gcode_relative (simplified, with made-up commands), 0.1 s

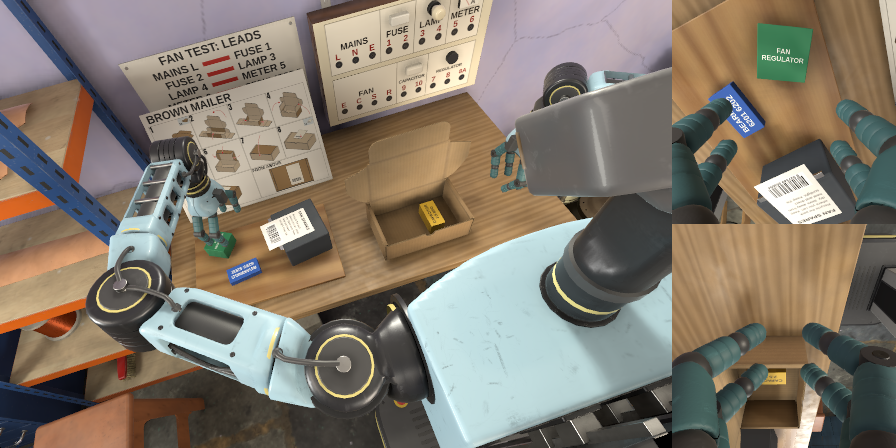R 398 -218 914, 0 21 -98, -100 0 0, 26, tips 19 -21 131, 19 21 131, -19 22 131, -19 -22 131. L 523 423 905, -1 -1 -100, 90 -43 0, 77, tips 19 47 131, 19 -47 131, -19 -47 131, -19 47 131. Base. Camera -27 224 1559, 57 -6 -82, -28 -95 -12

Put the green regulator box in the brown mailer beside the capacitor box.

T1 G91 G1 X0.1 Y0.4 Z0.1 A0.0 B0.0 C0.0 S26.2
T2 G91 G1 X1.9 Y3.7 Z-0.7 A-0.1 B0.1 C-0.7 S77.3
